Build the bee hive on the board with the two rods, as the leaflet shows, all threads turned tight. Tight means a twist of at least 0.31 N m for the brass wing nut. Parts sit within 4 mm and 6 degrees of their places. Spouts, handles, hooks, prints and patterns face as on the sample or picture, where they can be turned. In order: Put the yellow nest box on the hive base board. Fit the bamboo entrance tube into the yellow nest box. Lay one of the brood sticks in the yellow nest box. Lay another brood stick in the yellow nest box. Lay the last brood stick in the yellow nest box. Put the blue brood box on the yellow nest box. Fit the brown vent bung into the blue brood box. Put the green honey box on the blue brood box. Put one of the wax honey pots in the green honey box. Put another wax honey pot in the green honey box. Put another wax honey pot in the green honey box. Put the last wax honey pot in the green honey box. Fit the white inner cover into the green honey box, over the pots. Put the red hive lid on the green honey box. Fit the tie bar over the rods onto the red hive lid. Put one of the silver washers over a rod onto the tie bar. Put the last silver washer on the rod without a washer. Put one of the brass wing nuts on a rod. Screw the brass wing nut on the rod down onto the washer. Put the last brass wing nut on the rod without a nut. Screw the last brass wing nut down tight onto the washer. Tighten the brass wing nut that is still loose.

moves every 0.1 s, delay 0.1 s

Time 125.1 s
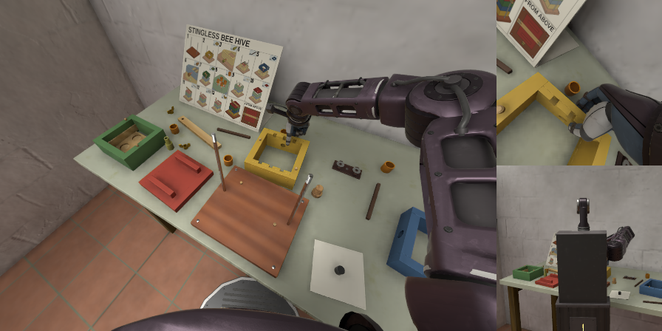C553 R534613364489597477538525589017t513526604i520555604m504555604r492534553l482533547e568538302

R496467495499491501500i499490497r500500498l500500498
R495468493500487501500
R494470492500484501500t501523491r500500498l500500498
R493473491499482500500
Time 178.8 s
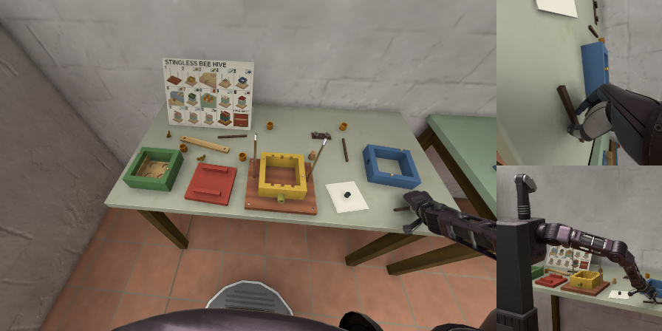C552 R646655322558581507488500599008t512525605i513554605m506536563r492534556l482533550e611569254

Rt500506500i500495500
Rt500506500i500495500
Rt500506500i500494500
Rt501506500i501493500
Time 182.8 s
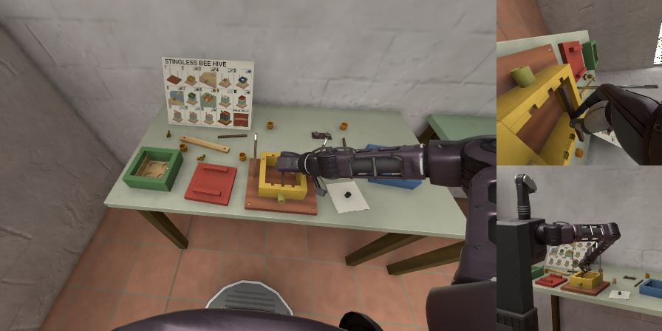C552 R530631348505581558400500509000t513532605i513550606m506537556r492535550l482534545e591553289

Rt501507498i501493498m499500500r500499500
Rl501500501
Rm500499502r500500501
Rr500500501
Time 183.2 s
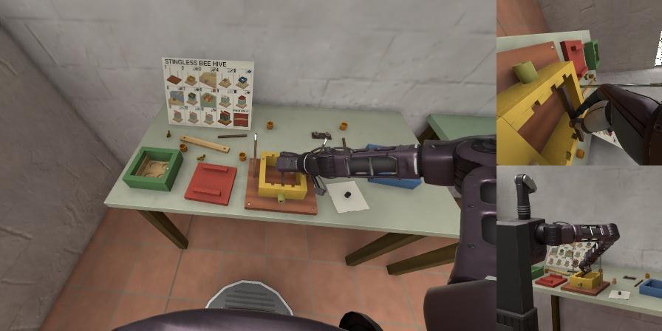C552 R530632349506581558400500509000t513532605i513550606m505537556r492535549l482534545e590554290

hold
hold
R500502499501500502500
R501505499502500504500
hold
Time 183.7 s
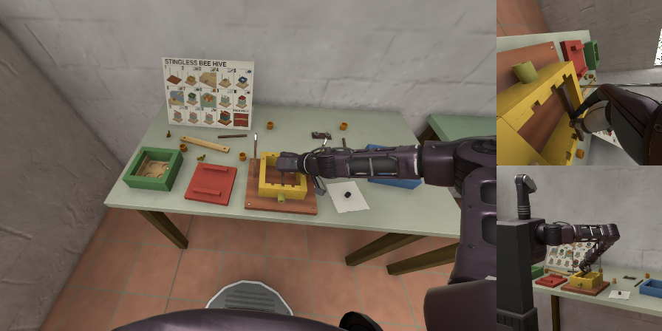C552 R530633349504581559400498509000t513532605i513550606m506536557r492535550l482534546e592557288

R500501499501500501500
hold
hold
hold
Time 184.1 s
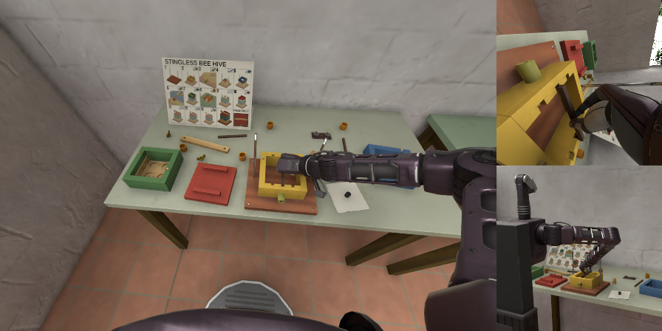C552 R530633349503580560401496509000t513532605i513550606m506536557r492535550l482534546e592558287

hold
R499501499500500501500
R498502498
R499501498
R500500500
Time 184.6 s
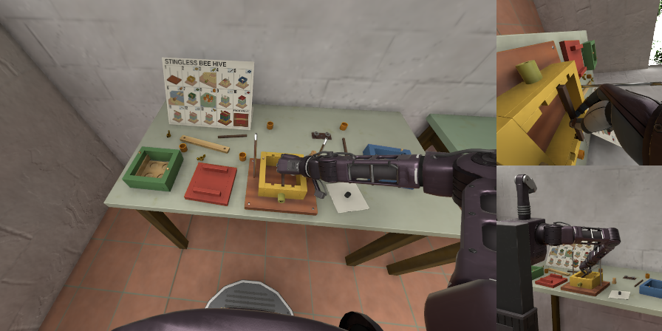C552 R530634349502580560401495509000t513532605i513550606m506536557r492535550l482534546e593559287

R500500501
R499500501
R498500500
R497500500
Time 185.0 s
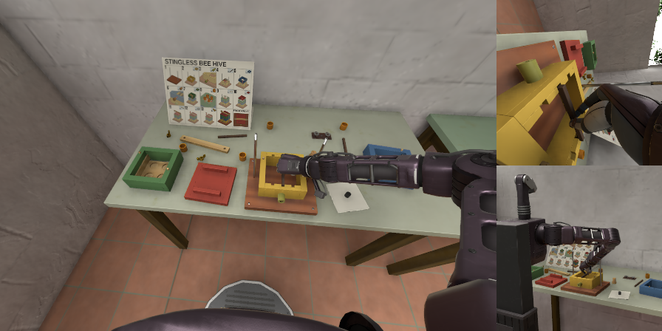C552 R530634349502580560401495509000t513532605i514550606m506536557r492535550l482534546e592559287

R497500499
hold
R499500498
R499500498
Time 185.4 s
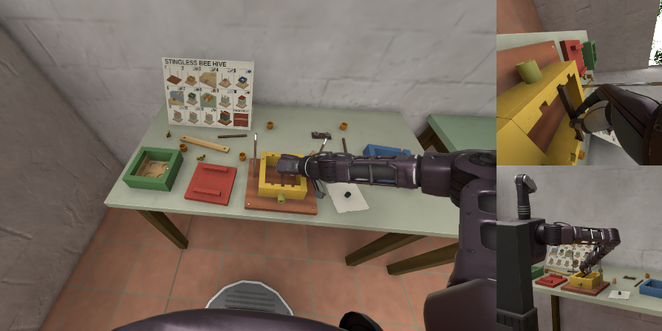C552 R530634349502580560401495509000t513532605i514549606m506536557r492535550l482534546e592559287

hold
R499501500
hold
hold
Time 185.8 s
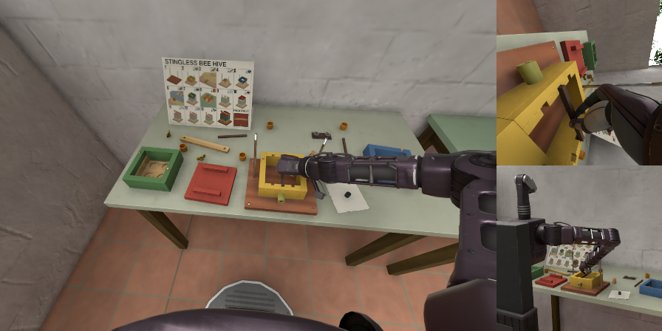C552 R530635349502580560401495509000t513532605i514550606m506536557r492535550l482534546e592560287

hold
R499501499
R499502499
R499503500
R499503500
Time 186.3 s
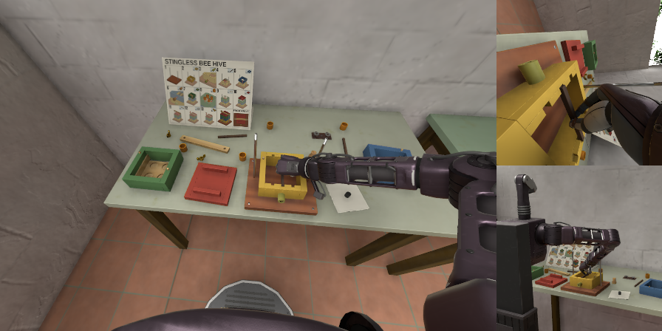C552 R530635349502580560401495509000t513532605i514550606m506536557r492535550l482534546e592560287

hold
R499501499
hold
hold
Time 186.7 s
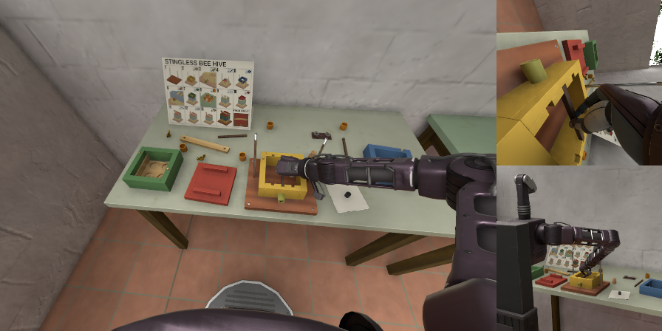C552 R530636349502580560401495509000t513532605i513550606m506536557r492535550l482534546e592561287

Rt501506498i500495498
Rt500502499i500498499
Rt500499500i500501500
Rt500497500i500503500
Rt500495500i500505500
Rt500491499i499507499m500500502r500500502l500500501
Rt500494499i499503499m500501503r500499503l500499502
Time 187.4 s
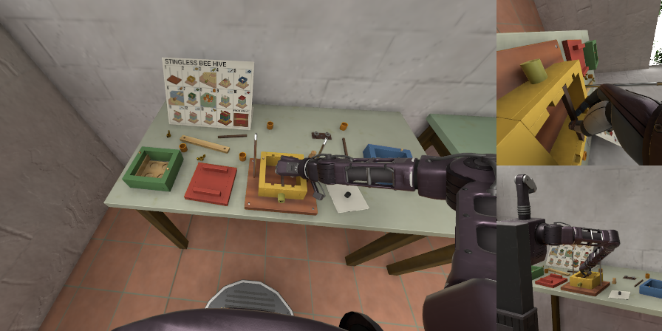C552 R530637349502580560401495509004t512528605i513554606m506537557r492535550l482534546e592561287

Rl500499502
R499498499i500499500m500500502r500499502l500499502
R499489499t500501500r500500502
R500477499i500499500m500500502l500500501
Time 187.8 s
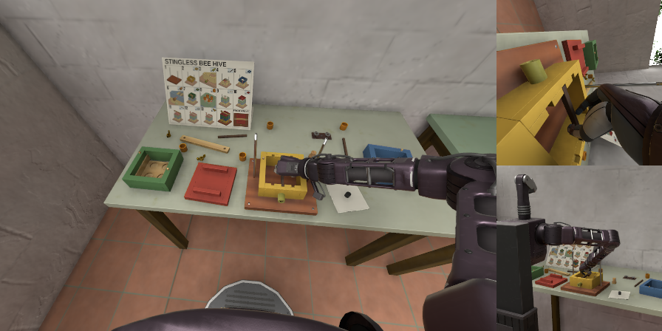C552 R530636349502580560401495509010t512523604i513556605m506537560r492533554l482533548e592561287

R500467499l500500501
R499460499r500500501l500500501
R498454500
R499451500
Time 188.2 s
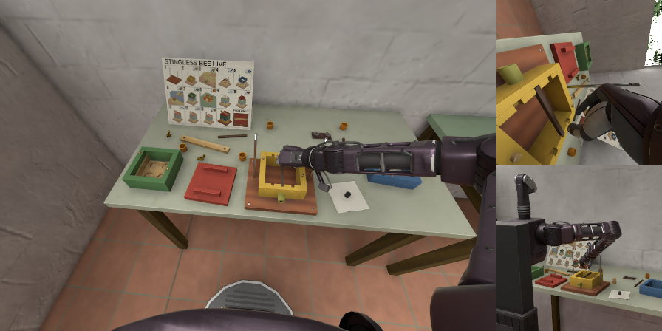C552 R530622349502580560401495509009t512524604i513555605m506537562r492534555l482533549e593550287

R499449499
R499448499
R499448499
R499453499500500500500
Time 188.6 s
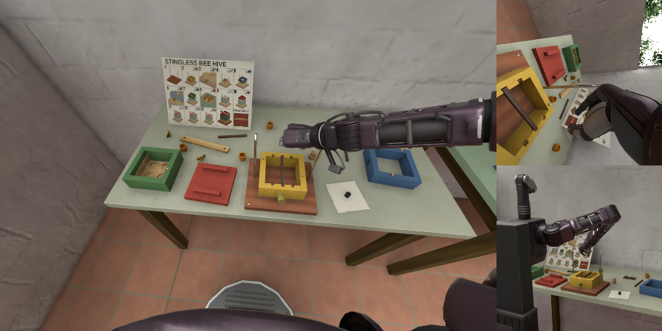C552 R530600349502580560401495509009t512524604i513555605m506537562r492534555l482533550e592529285

R498469500
R498489500
hold
R500500500
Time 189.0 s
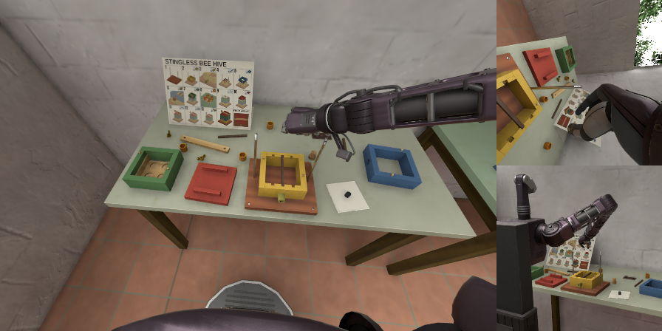C552 R530590349502580560401495509009t512524604i513555605m506537562r492534555l482533550e589516282

hold
B505495500
B513485500
B523473500
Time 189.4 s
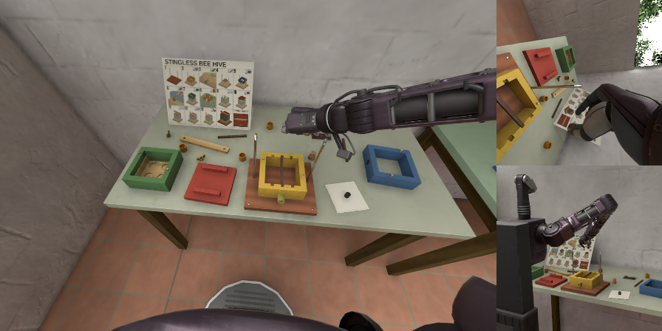C552 R531590349502580560401495509009t512524604i513555605m506537562r492534555l482533550e589516283

B531464500
B537458500
B540454501
B540453501
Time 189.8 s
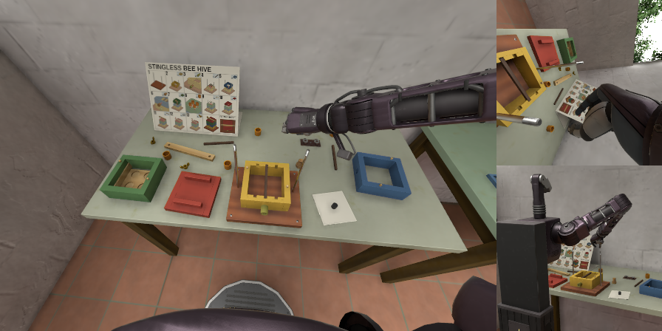C552 R531590349502580560401495509009t512524604i513555605m506537562r492534555l482533550e586516280

B539455500
B535460500
B529467500
B521476500
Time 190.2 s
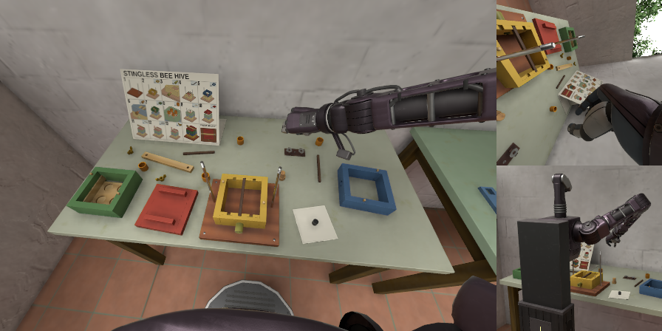C553 R530590349501580560401495509009t512524604i513555605m506537562r492534555l482533550e588516282

B511487500
hold
hold
hold
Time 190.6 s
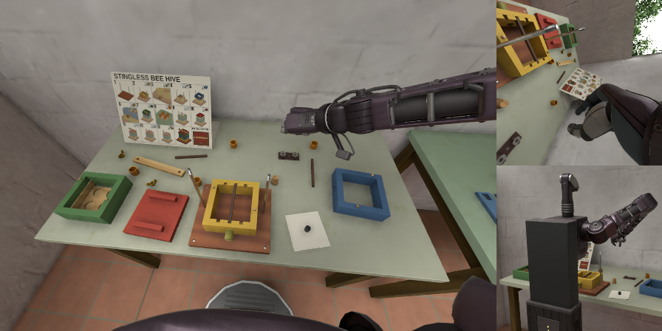C552 R530590348502580560401495509009t512524604i513555605m506537562r492534555l482533550e588516282

hold
hold
hold
hold
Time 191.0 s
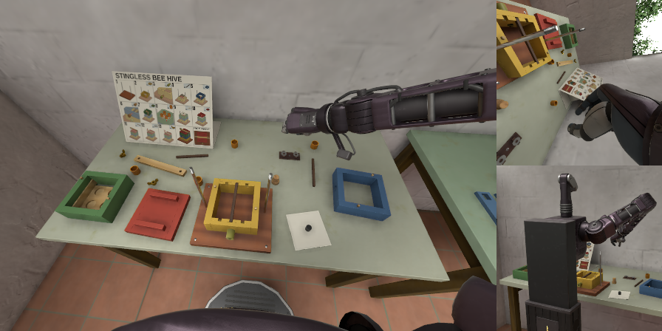C552 R530590349502580560401495509009t512524604i513555605m506537562r492534555l482533550e589516282

hold
hold
R500500501
R500501504501501500500
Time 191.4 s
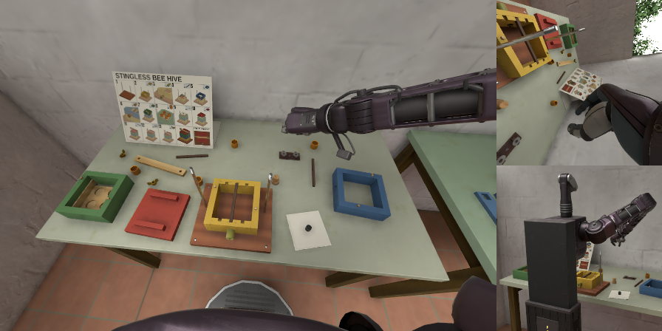C552 R530590349502580560401495509009t512524604i513555605m506537562r492534555l482533550e589516282

R501503509503502500500
R503505513504503499500
R505508517504503499500e504518506
R508511520504504498500e505522506
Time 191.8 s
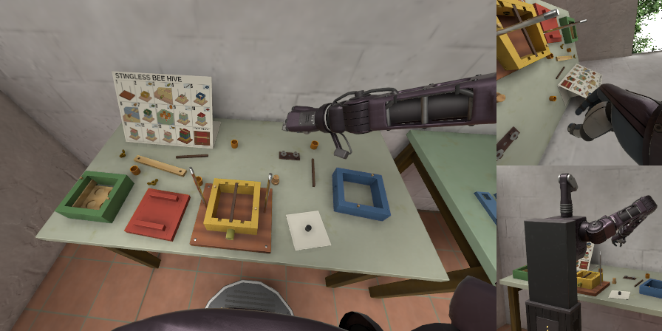C552 R532592353504578563401495512009t512524604i513555605m506537562r492534555l482533550e589519283

R512516521503505497500e506527506
R516520519501506496500e508531504
R520524517500506495500e508533503
R524528513498505495500e508534501
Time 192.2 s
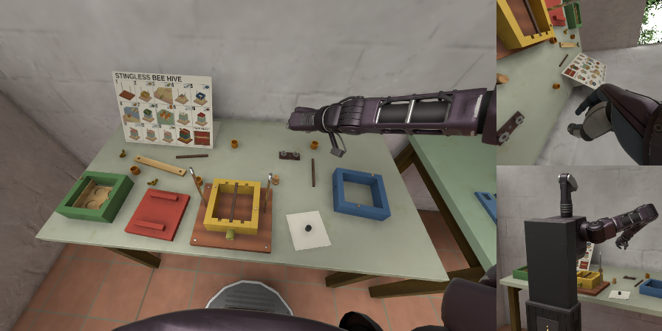C552 R539601363514576564402500521009t512524604i513555605m506537562r492534555l482533550e592533287

R526532509496504496500e509537498
R527535504494503496500e508538497
R526537499493501497500e508536493
R525537494492499499500e507534492
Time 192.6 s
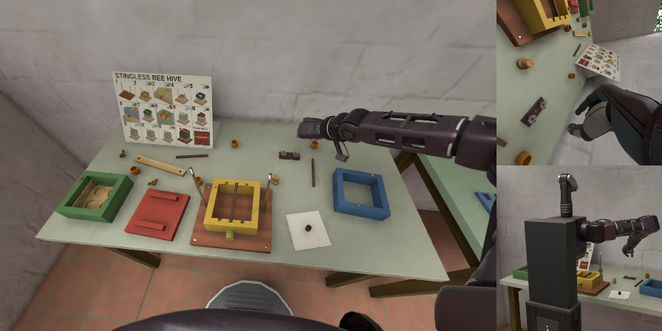C552 R551615365520580556403507525009t512524604i513555605m506537562r492534555l482533550e595548285

R523534491493498501500
R521531489494497502500
R518527488495497503500e505524490
R516523488497497504500e505519489
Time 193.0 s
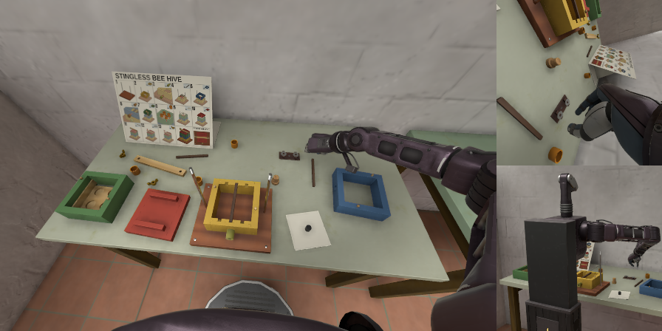C552 R559628362517585549402507521009t512524604i513555605m506537562r492534555l482533550e597558282

R513518490498497504500e504517489
R511513492499498504500e503514491
R508510493500498503500e502510494
R505506495
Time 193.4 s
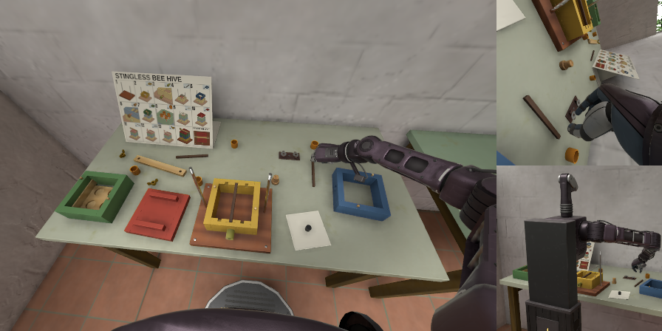C552 R565635358510588547402501518009t512524604i513555605m506537562r492534555l482533550e598565279

hold
hold
R499501500500500500500t500499500i500501500
R499508500
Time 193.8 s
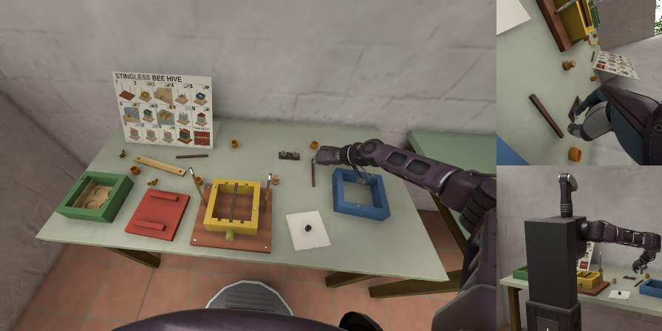C552 R566637357509587548401500517009t512524604i513555605m506537562r492534555l482533550e599567278

R499516499
R498518499
R499515499
R499508499
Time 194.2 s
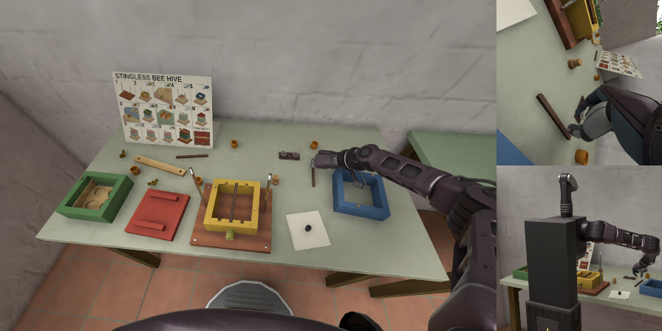C552 R566644357508588547401500517011t512523604i513556605m506537562r492534555l482533550e597572278

hold
hold
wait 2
R498509505
R498518509
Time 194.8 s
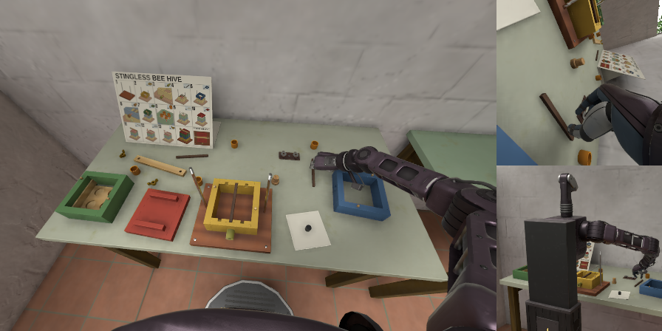C552 R566645357508587548401500517011t512523604i513556605m506537562r492534555l482533550e595574279

R497521508
R498517505
R499513502
R500510500
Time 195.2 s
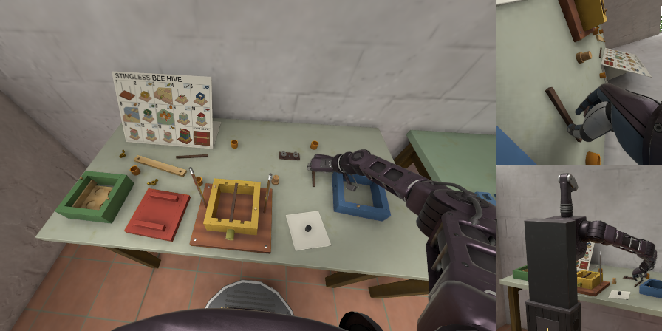C552 R565652360508588547401500517011t512523604i513556605m506537562r492534555l482533550e590579281

R499506499
hold
hold
Rt500505500i500495500
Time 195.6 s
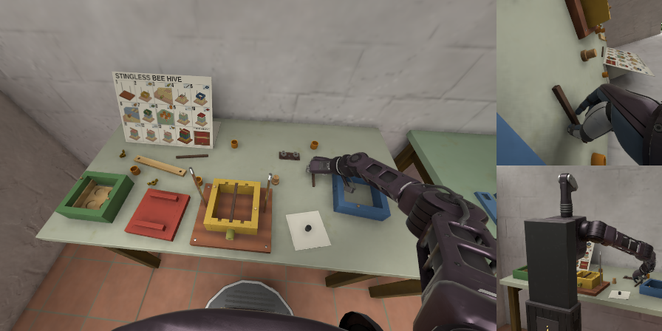C552 R565655361508588548401500517011t512523604i513556605m506537562r492534555l482533550e588582282

hold
Ri501495500
Rt501504500i501494500
Rt500504500i501494500
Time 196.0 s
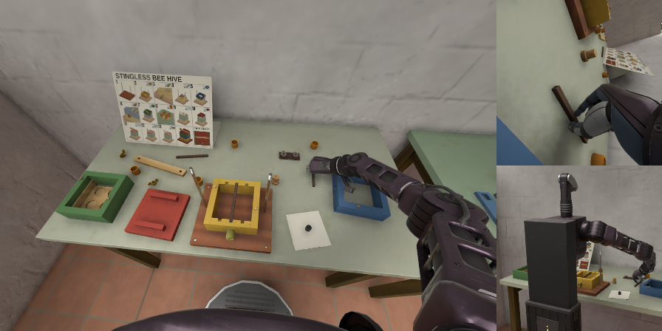C552 R565655361508587548401500517003t512528604i513552606m506537562r492534555l482533550e588582282

R500500499500500500500t500504500i501493500
Rt500504500i501492499
Rt500503499i501494498
Rt501507497i502490496m500499499r500500498l501500499
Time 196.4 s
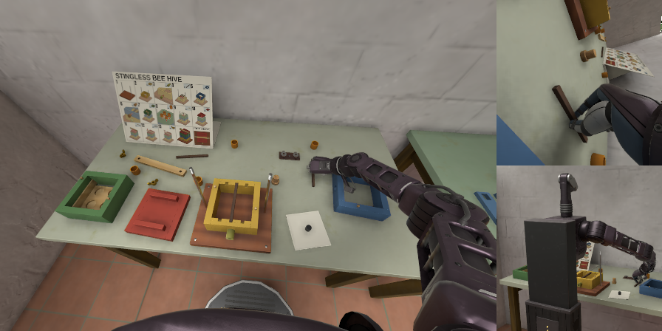C552 R565655361508587548401500517000t512530605i513549607m506537562r492534555l482533550e588582282

Rt501510496i502490496m500500497l501500498
R499495500i502489496r500500497
R498485500m500500497l501500498e508487501
R496472499t501508498i501491497m500500497r500500498l500500498e515477499
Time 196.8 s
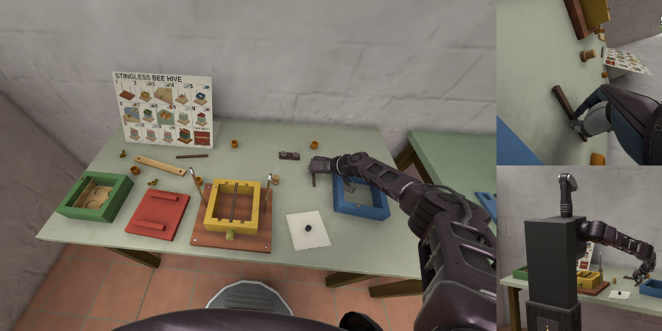C552 R565652361508588548401500517000t512531604i514548606m506537559r492534553l483533547e590580281

R491462496t501505499i501494498r500500498l500500498e519470497
R487456493m500500498l500501499e520466495
R482451490500499500500r500501499e518462496
R479450489t501506498e515460495
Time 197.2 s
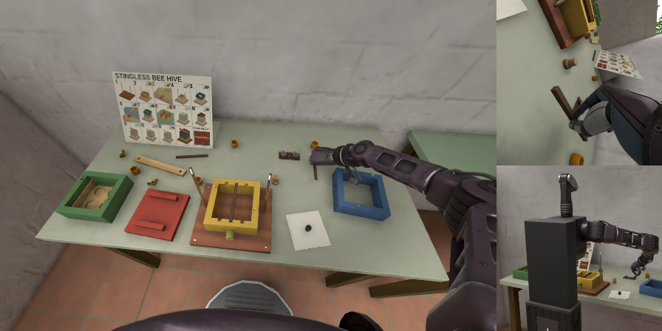C552 R560635358508587548401500516000t513530605i514548606m506537556r492534551l482534546e597565280

R478450489t501507498i501493498e510461498
R478449489500499500500t501508498i501492498r499501499l500500499e507460498
R478448489t501509497i501491497m500500499l500501499
R477449489500499501500t501510497i501490497r500501498
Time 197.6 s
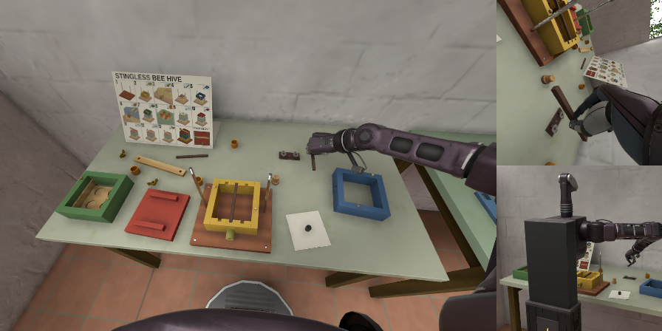C552 R552614354508587549401501515000t513531604i514548606m506537556r491535550l482534545e601548279

R477450489499499501500m500501498l500501499
R476450489t502510497i502490496r500501498l500500498e499467496
R475454488500499500500t502508498i502491497
R470462486t501505498i501494498l500499500
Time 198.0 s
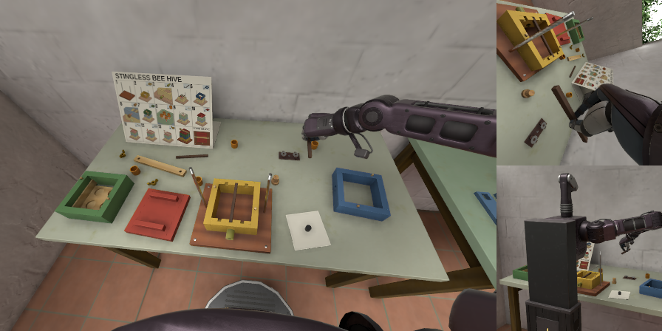C552 R542594350507587548401500514000t513531605i514548606m506538554r492536548l482535543e601535277

R465471483500499500500m500499501r500499501l500500501
R459481480499499500500m500499502r500499502l500500502
R453490478r500499502e485484512
R450497476500499500500e483491516
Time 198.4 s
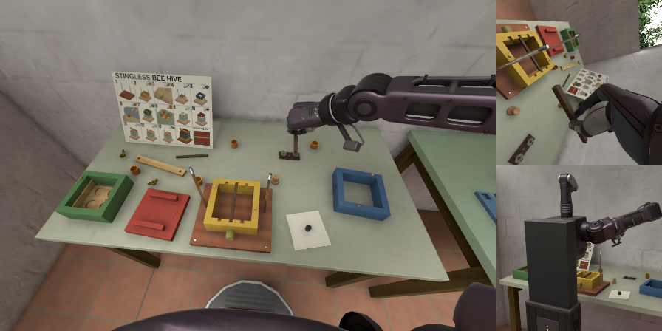C552 R529585343507587548401500513000t513530604i514548606m506537555r492535549l482534545e597527279

R450501476
R452507477m500500501r500500501l501499501
R456515479
R461524481500499501500
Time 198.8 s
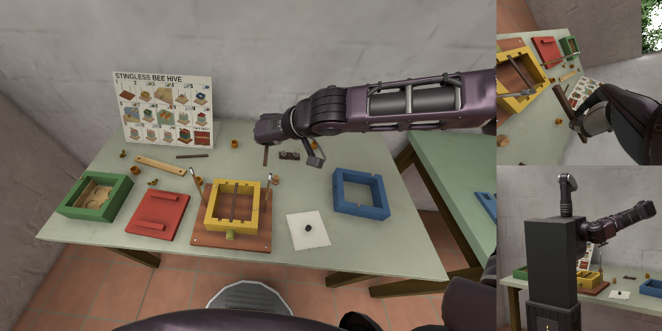C552 R507588332506587548401501512000t513530604i513548606m506537556r492535551l482534546e587527290

R466533483
R469540485500499500500
R471544486500499500500
R471546486
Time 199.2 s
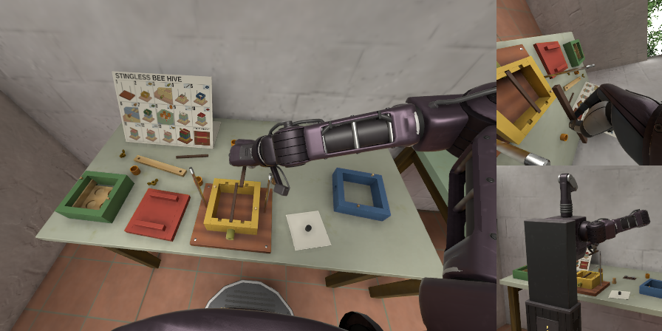C552 R494604326506587548401500511000t513530604i513548606m506537557r492535551l482533546e577543299

R472546486500499500500e475545512
R473545487e473541509
R475542488t501508498i501493498r500500499
R480537490i501492497m500500499l500501499
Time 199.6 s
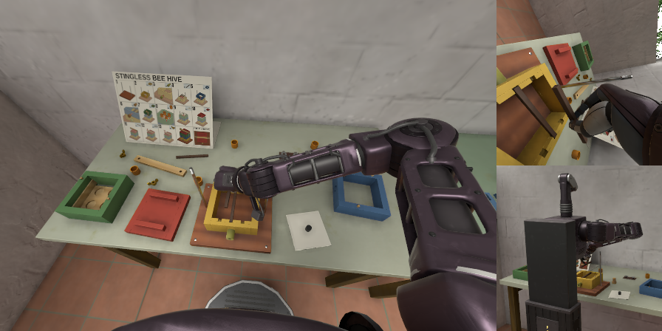C552 R483623321505588548400500510000t513530604i513548606m506537557r492535551l482533546e567561303

R487529493t501510497i501491497m500500498r500501498
R492520495500499500500t501508497l500501498
R496510497t501506499i501495499l500500499
Rt501505499m500500501r500500501l500500501
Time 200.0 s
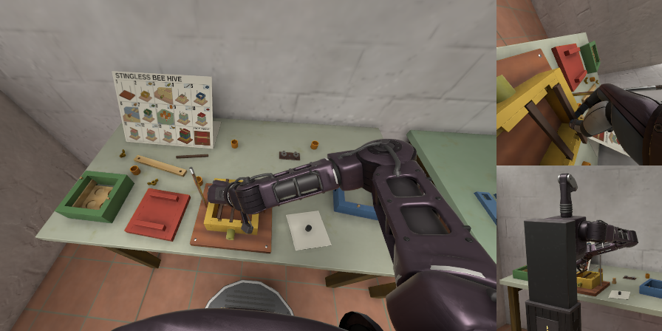C552 R479632319505588548400500509000t513531604i513548606m506537555r492536549l482534544e563569302

R499500499i501494498
R499500499m500500502r500499501
hold
hold
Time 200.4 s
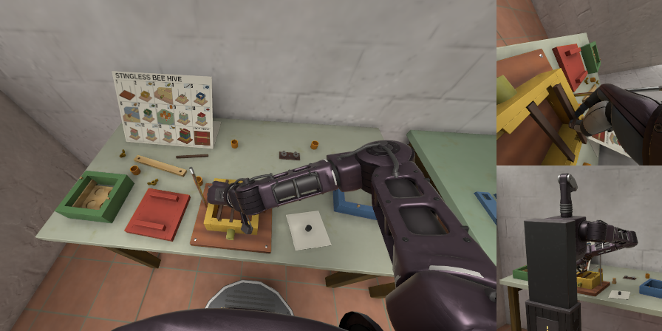C552 R479632319505588548400500509000t513530605i513548606m506537556r492535550l482534545e563570302

R499502499501498500500
R499504499501497500500
R500504500
R500502500501499499500
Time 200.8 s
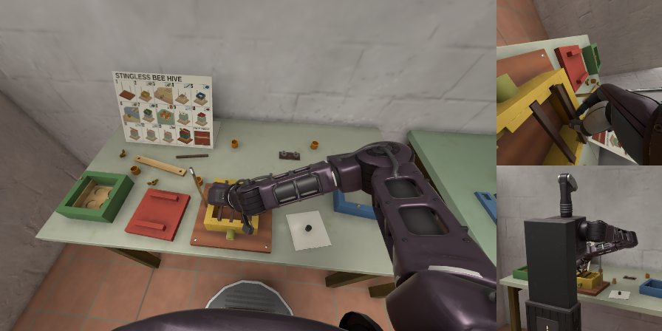C552 R479633319503587549400500507000t513530605i513548606m506537557r492535550l482534546e563570302

hold
R499500499500499500500
hold
hold
